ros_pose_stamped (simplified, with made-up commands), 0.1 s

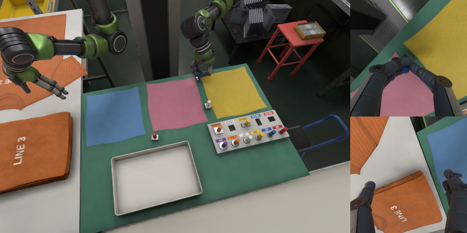R 257 -498 149, 0 0 -100, 34 94 0, 126, tips 0 -75 146, 12 74 147, -12 74 147. L 232 153 52, -3 -2 -100, 74 67 -3, 1, tips 0 9 144, 12 -3 144, -12 -15 147. Base. Camera 758 -100 707, -45 11 -89, 23 97 0
right_pose: {position: {x: 0.2572, y: -0.4977, z: 0.1485}, orientation: {x: 0.175, y: 0.985, z: 0.000, w: 0.002}}
right_gripper: {position: 0.1261}
right_thumb: {thumb_x: 0.0000, thumb_y: -0.0749, thumb_z: 0.1456}
right_index: {index_x: 0.0115, index_y: 0.0736, index_z: 0.1467}
right_middle: {middle_x: -0.0115, middle_y: 0.0736, middle_z: 0.1467}
left_pose: {position: {x: 0.2316, y: 0.1526, z: 0.0521}, orientation: {x: -0.407, y: -0.913, z: 0.013, w: 0.009}}
left_gripper: {position: 0.0006}
left_thumb: {thumb_x: 0.0000, thumb_y: 0.0087, thumb_z: 0.1442}
left_index: {index_x: 0.0115, index_y: -0.0030, index_z: 0.1441}
left_middle: {middle_x: -0.0115, middle_y: -0.0150, middle_z: 0.1465}
base: {forward: 0.0000, left: 0.0000, turn_left: 0.000}

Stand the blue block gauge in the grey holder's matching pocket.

right_pose: {position: {x: 0.2572, y: -0.4979, z: 0.1485}, orientation: {x: 0.175, y: 0.985, z: 0.000, w: 0.001}}
left_pose: {position: {x: 0.2315, y: 0.1527, z: 0.0523}, orientation: {x: -0.407, y: -0.913, z: 0.013, w: 0.009}}
left_gripper: {position: 0.0000}
left_thumb: {thumb_x: 0.0000, thumb_y: 0.0020, thumb_z: 0.1415}
left_index: {index_x: 0.0115, index_y: -0.0023, index_z: 0.1439}
left_middle: {middle_x: -0.0115, middle_y: -0.0040, middle_z: 0.1425}
base: {forward: 0.0001, left: -0.0001, turn_left: 0.000}
